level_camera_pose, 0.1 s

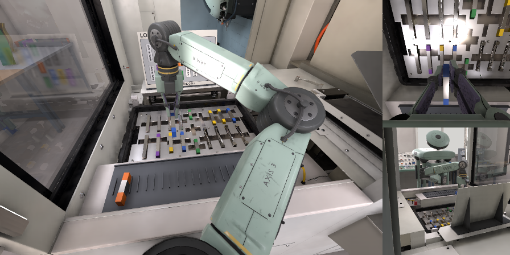R -71 332 470, 0 100 -1, 99 0 14, 14. Base. Head -8 41. Camera 543, 0 66 75, 100 0 0
R482583367500600499599500514014 B500500500 E500500

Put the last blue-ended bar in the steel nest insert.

R489586379500600500599500514000
